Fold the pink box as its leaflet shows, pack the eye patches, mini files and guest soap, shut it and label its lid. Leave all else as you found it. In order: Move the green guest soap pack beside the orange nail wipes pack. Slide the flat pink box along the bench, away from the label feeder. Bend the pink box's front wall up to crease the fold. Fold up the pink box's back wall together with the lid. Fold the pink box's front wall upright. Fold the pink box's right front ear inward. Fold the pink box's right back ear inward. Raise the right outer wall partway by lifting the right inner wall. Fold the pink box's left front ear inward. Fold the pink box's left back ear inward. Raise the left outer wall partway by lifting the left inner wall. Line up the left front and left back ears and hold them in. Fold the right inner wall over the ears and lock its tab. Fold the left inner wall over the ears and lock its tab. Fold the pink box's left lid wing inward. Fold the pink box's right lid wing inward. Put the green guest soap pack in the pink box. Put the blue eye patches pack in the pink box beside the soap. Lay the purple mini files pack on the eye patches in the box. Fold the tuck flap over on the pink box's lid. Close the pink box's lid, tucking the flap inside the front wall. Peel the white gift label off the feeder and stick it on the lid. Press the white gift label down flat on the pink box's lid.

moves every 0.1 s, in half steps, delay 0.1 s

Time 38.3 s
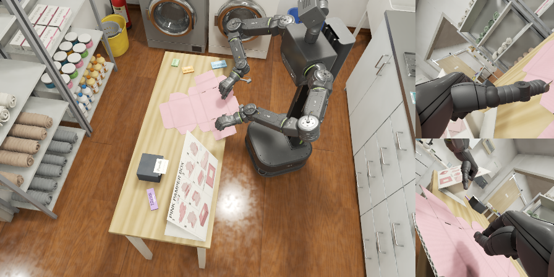C559 R523846522465587465439450438000t529547598i517547605m504534554r492531549l482532546e545814628 L512835462452586484586550511022t589500568i517465554m505466553r492468550l482468546e611785428

R500558498e509528494 L392522463491494506500
R500556500e509526494 L377524458491494506500
R500546502 L373524457489492506500
R504540501 L373524457489492508500e404526569
R504536501 L380534460489492508500
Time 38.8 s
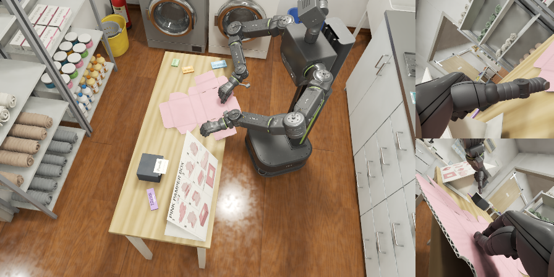C559 R523856522465587465439450438000t529547598i517547605m504534554r492531549l482532546e547818627 L490840454450584477584553512022t590500567i518465554m505466553r492468550l482468546e598787435

R504534501 L388550462491494508500
R502534502 L420580473
R502534502 L455604483
R502524500 L483590495
L498556498498498500500
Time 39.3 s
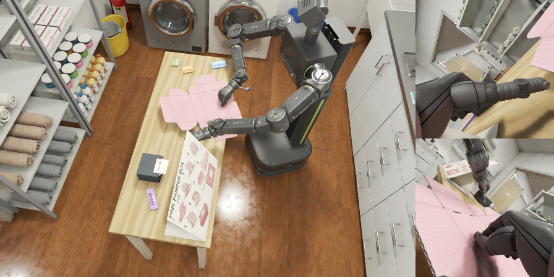C559 R523862522465587464439450438000t529547598i517547605m504534554r492531549l482532546e549822627 L472853448448581472582556512021t590500567i518465554m505466553r492468550l482468546e583798449

R500514500
L500510498
hold
L500502500
hold
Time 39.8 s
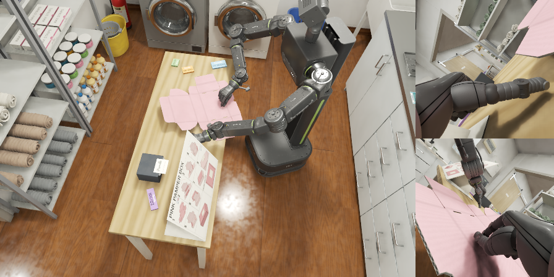C559 R523863522464586464439449439000t529547598i517549606m504534554r492531549l482532546e550823627 L472858447449581471582556512021t590500567i518465554m505466553r492468550l482468546e582804453

Ri500499500
L498500511
L490500536e487498516
L486498559502502502500e480496524
L483492568509508505500
L488486561517514507500
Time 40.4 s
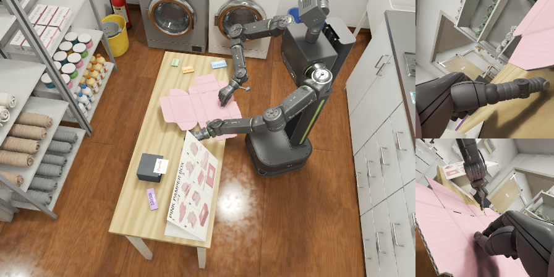C559 R523863522464586464439449439000t529547598i517549606m504534554r492531549l482532546e550823627 L471858453448581472582557512021t590500567i518465554m505466553r492468550l482468546e580804454

L496482545526522512500
L501482532533526513500t502499498
L505482528537528514500t503499496
L509490529538530510500t504498494
Ri500498500 L511500539537532506500t505497493
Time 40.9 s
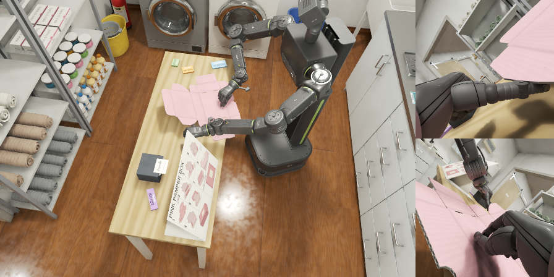C559 R523863522464586464439449439000t529547598i516551606m504534554r492531549l482532546e550823627 L470855462439579496579561511022t589501568i518465554m505466553r492468550l482468546e582806452

L516512546535532502500t505497493
L517520552533532501500t503498494
L521524553530532499500t501500497
L525524553524530498500t499503501
Ri500499500 L526520548514532498500t497503505
